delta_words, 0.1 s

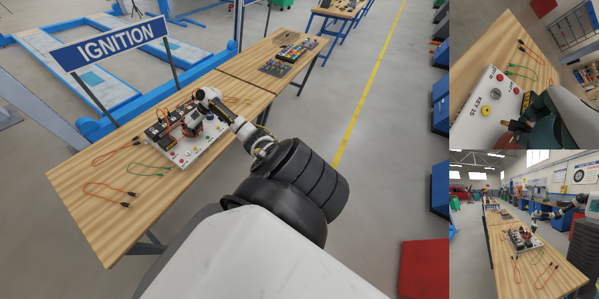R -165 603 536, -21 96 20, -76 -3 -64, 3, tips 15 33 124, 16 58 126, 6 45 62, -10 42 56, -22 41 51. Base. Head -52 55. Camera 736, 0 82 57, 100 0 0

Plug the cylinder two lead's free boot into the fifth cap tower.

R left 7 up 30 away 46 tipaway 11 ccw 3 tipleft 11 close 3t504527488i505472487m500500500r499501499l500500500 B500500500
